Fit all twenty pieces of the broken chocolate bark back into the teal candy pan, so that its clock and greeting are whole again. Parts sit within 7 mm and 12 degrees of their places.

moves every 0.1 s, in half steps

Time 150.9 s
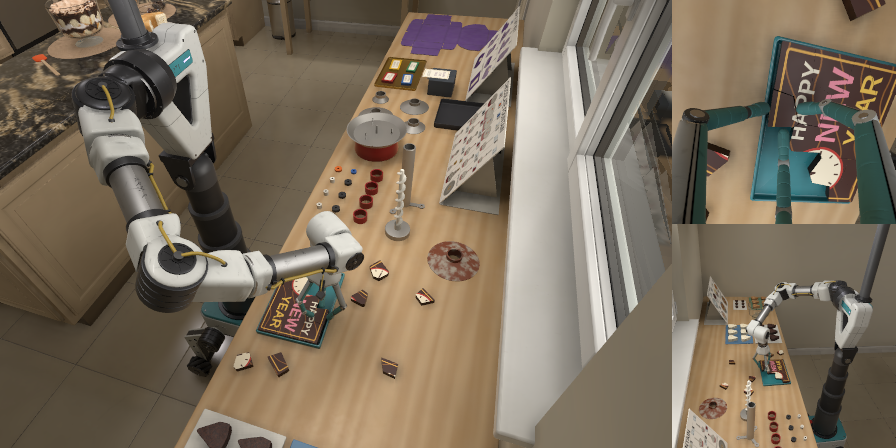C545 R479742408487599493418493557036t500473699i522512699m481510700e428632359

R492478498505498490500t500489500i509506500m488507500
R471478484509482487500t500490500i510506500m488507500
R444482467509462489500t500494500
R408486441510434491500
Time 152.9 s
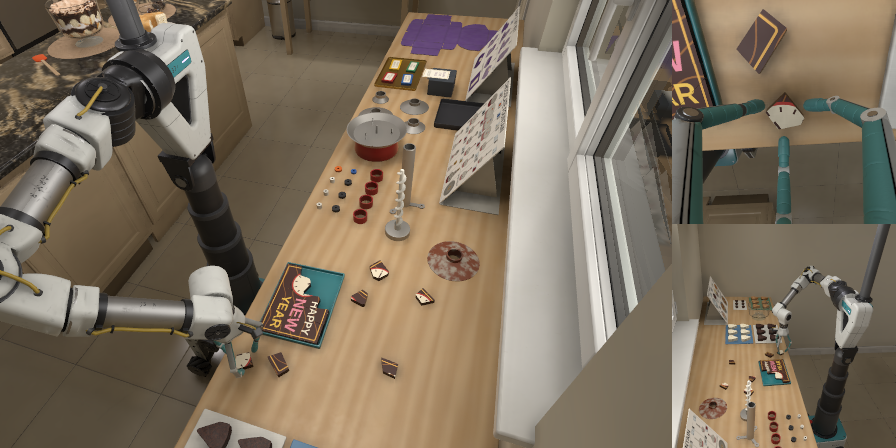C545 R431742375500600500422500438053t500467700i529517699m472516700e368614344

R500522502t500505500i496498500m505497499
Rt500505500i496498500m505497499
Rt500505500i496498500m505497500
Rt500505500i496498500m504498500
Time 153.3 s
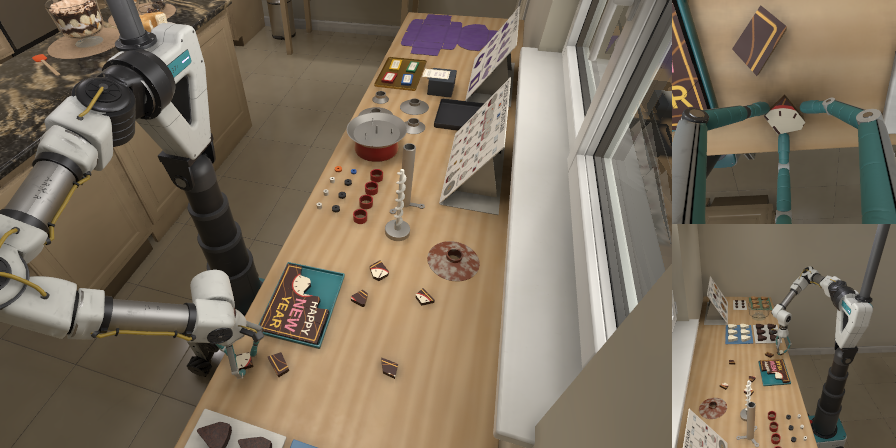C545 R431745375500600500421500438041t500473700i525515699m477513699e370615344

Rt500505500i496498500m504498500
Rt500500499i496497500m500500499
R498494504t500499500i496497500
R498480504i496497500m500499500
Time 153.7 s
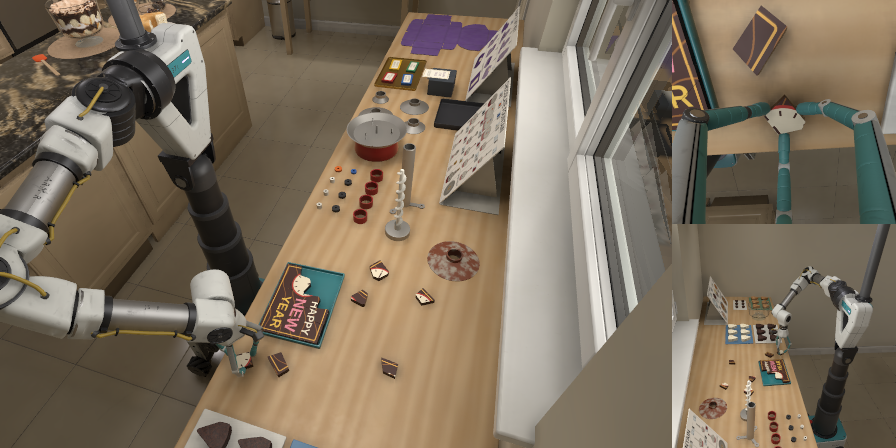C545 R431744375500600500422500438038t500473699i521512700m477513699e370615344

R502464506t500504499i497498499m504497499
R517458523500506500500t500506499i496498499m507496499
R535464546500512502500m506497499e532502496
R563472579500522502500i496498499e576514494
